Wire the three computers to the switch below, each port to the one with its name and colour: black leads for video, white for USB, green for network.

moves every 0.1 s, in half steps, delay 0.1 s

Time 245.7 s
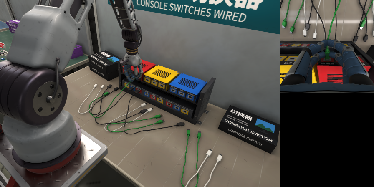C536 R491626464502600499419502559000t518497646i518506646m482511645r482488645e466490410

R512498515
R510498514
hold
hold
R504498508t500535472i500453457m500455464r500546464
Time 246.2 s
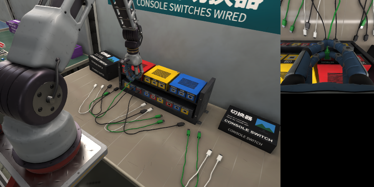C536 R492626465502600499419502558000t518497646i518506646m482511645r482488645e467490411

R499498502t500517488i500472480m500472484r500529484
R500498500t500492499i500502498m500498499r500503499
Rt500483501i500514501m500508502r500493502
Rt500484502i500516502m500509502r500492502
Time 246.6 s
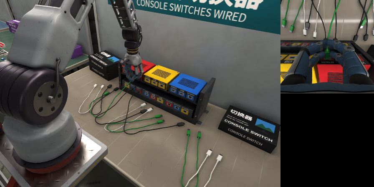C536 R491626464503600500419502559000t518492645i518506645m482513645r482486645e466489410

Rt500490501m500509501r500492501
Rt500497500i500505500m500504500r500497500
Rm500501500
Rt500501500m500499500r500501500
hold
R498498499m500499500
R492484490
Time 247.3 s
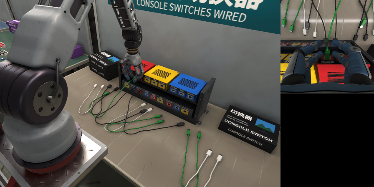C536 R492625465503600500419502559024t518480647i518520646m482521647r482480647e466489410

R483468482
R465458477500498500500
R450460481500494500500
R437492509499490502500
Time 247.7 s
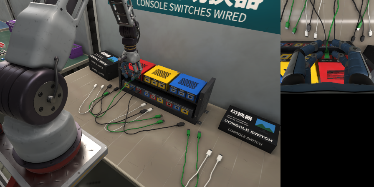C536 R487620461503600501419502558024t518480647i518520646m482520647r482480647e463484406

R429532539499484502500
R425552556499482502500
R425550556499482502500
R427552557499482502500
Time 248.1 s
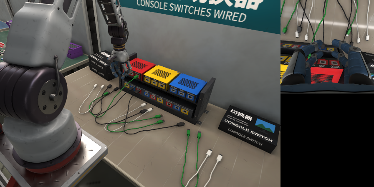C536 R472623468502600500413502549024t518480647i518520646m482520647r482480647e455486411

R426552554501482503500
R426552554501484503500
R428552555502484501500
R432556556502484501500
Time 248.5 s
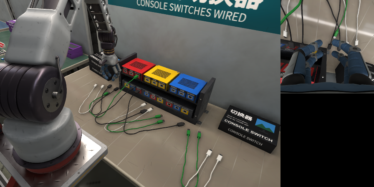C536 R456635480501600500407501537024t518480647i518520646m482520647r482480647e447498422

R445564555501484503500
R474574547501490503500
R502576537502496501500
R514562526
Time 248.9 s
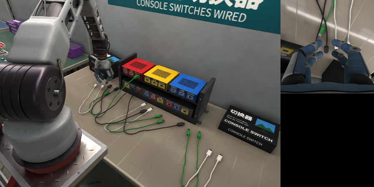C536 R445649492500600499404500527024t518480647i518520646m482520647r482480647e441514431

R512542515
R506520506
R502508504
hold
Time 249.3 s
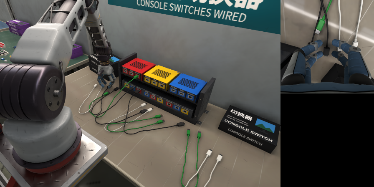C536 R447659495500600500404500527024t518480647i518520646m482520647r482480647e442524435

hold
hold
hold
R500504500500506500500t500498500i500502500m500502500r500498500
R500508500500510500500t500497500i500503500m500503500r500497500
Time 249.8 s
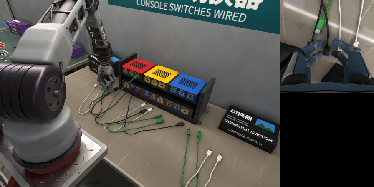C536 R447659496500600500404500527024t518480647i518520646m482520647r482480647e442524435

R502514501500514500500t500497500
R502520501500514500500
R500524500500510500500
R500522500
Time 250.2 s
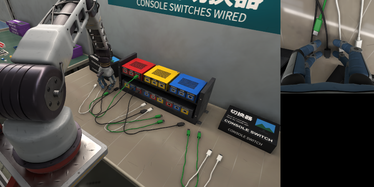C536 R448662496500600500407500536030t518477647i518523646m482523647r482477647e442526436

R499512502
hold
R500504500
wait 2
Rt500503500i500497500m500497500r500503500
Rt500505500i500496500m500495500r500504500
